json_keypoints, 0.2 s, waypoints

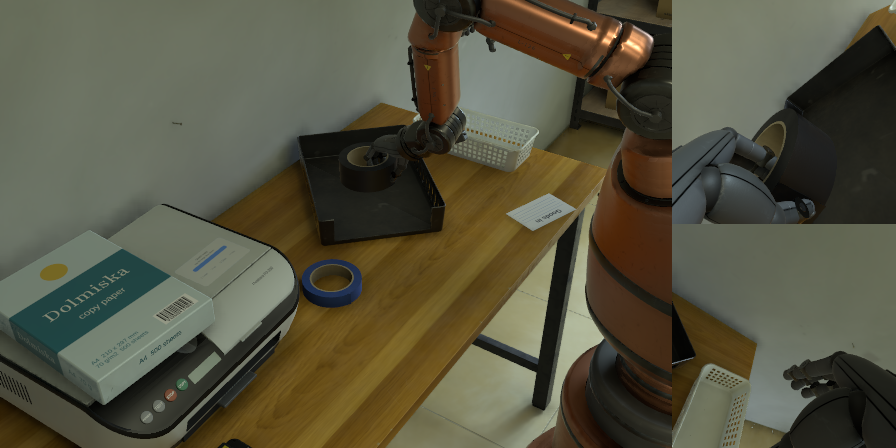R 609 52 293, 0 0 -100, 100 0 0, 81, tips 13 -10 103, 18 89 104, 3 90 105, -11 90 102. L 489 343 125, 21 5 -98, -95 -23 -22, 12, tips 14 -25 104, 16 -50 105, 4 -49 105, -10 -55 102. Camera -659 1043 962, 73 -37 -58, -47 -88 -3
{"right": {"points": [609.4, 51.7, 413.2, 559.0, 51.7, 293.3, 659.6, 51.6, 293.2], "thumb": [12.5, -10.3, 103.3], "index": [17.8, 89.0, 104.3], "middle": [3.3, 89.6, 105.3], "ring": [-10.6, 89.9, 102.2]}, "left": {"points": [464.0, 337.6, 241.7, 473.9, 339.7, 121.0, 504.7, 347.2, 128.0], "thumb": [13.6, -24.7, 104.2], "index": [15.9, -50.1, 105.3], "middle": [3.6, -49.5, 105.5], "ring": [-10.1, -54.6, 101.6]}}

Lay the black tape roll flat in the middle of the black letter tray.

{"right": {"points": [609.4, 51.5, 413.3, 559.0, 51.6, 293.3, 659.6, 51.5, 293.3]}, "left": {"points": [506.9, 315.6, 234.0, 523.3, 320.4, 114.8, 542.2, 325.1, 119.2], "thumb": [15.6, -58.3, 88.2], "index": [16.7, -29.3, 95.6], "middle": [3.9, -38.2, 100.0], "ring": [-10.2, -51.5, 100.7]}}
